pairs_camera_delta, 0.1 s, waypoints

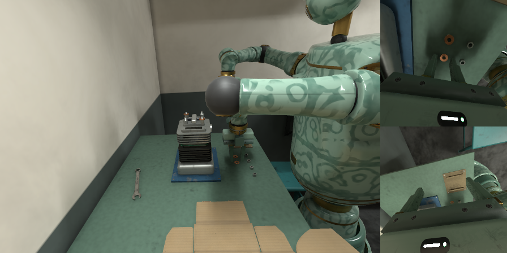R 186 -120 989, 6 92 38, 100 -4 -6, 104. L 189 127 804, 6 92 38, 100 -4 -7, 31. Base. Camera 458, -6 -92 -38

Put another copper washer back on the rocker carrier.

R: position x=+0 y=+0 z=+0 rotation rx=-0.1 ry=-0.3 rz=-0.5 | L: position x=+1 y=+12 z=+6 rotation rx=+0.1 ry=+0.4 rz=+0.1 | base forward=+0 left=+0 turn_left=+0.0
